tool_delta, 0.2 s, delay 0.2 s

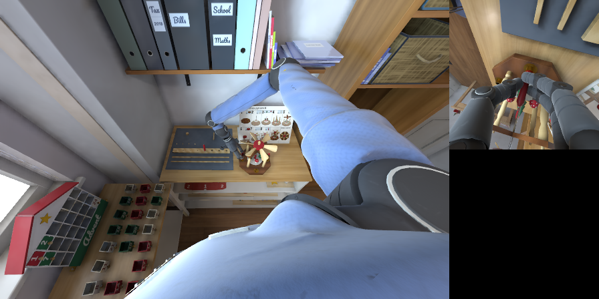R 116 889 605, 52 84 -14, -8 20 98, 0, tips 0 -13 177, 15 4 175, -15 15 178. Base. Head -23 53. Camera 974, 0 80 60, 100 0 0

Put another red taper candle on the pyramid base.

R503501507t500507497i500500500m500488495 E501500
